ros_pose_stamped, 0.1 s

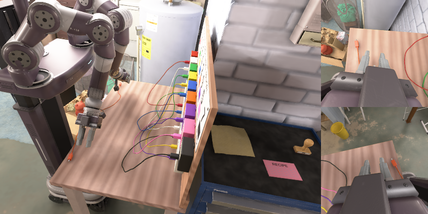R 251 -260 113, -2 -71 -70, -100 3 0, 30. L 256 299 97, 10 70 -71, 99 -15 0, 30. Base. Camera 607 -734 769, -8 77 -63, 98 17 8
right_pose: {position: {x: 0.2512, y: -0.2596, z: 0.1131}, orientation: {x: 0.642, y: -0.663, z: 0.269, w: 0.276}}
right_gripper: {position: 0.0304}
left_pose: {position: {x: 0.2560, y: 0.2990, z: 0.0970}, orientation: {x: -0.699, y: -0.605, z: -0.289, w: 0.247}}
left_gripper: {position: 0.0304}
base: {forward: 0.0000, left: 0.0000, turn_left: 0.000}

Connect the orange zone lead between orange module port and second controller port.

right_pose: {position: {x: 0.2059, y: -0.2551, z: 0.0968}, orientation: {x: 0.600, y: -0.703, z: 0.247, w: 0.291}}
left_pose: {position: {x: 0.2197, y: 0.3348, z: 0.0906}, orientation: {x: -0.653, y: -0.653, z: -0.272, w: 0.271}}
